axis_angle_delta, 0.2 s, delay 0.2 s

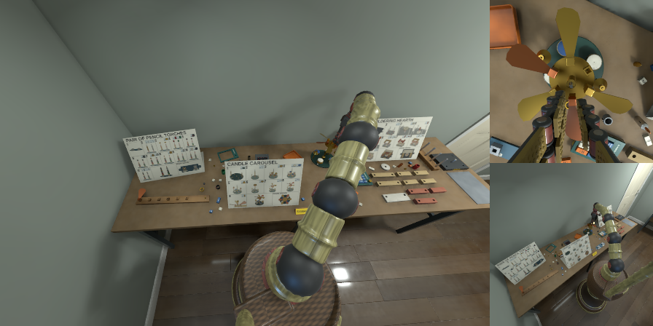R 519 -655 211, -2 2 -100, 15 -99 -2, 15. Base. Camera 49 153 938, 57 -22 -79, -36 -93 0

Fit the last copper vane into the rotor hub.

position: 3.4 7.8 3.6; rotation: -0.02 0.00 1.00 10.8; gripper: 4.5
base: 0.0 0.0 0.0
